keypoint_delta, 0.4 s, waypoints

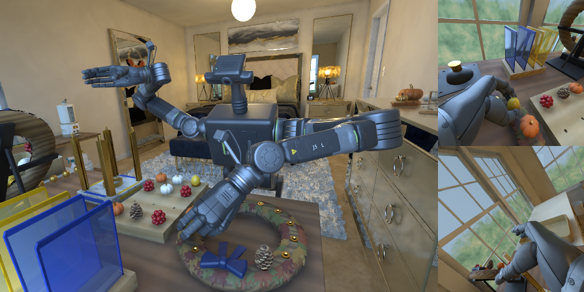R -387 -41 750, -33 18 -93, -94 -15 30, 96, tips 15 -12 123, 21 106 124, 4 106 125, -13 107 122, -28 104 102. L -78 297 418, -58 76 28, 44 1 90, 23, tips 15 -26 124, 24 -64 125, 7 -65 125, -10 -43 56, -22 -42 51. Base. Camera 357, -1 27 96, 100 4 0

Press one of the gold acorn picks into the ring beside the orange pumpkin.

R500500500500500500500500500 L499491500503501504499502496t500502500i500497500m501497500r500500500l501500500
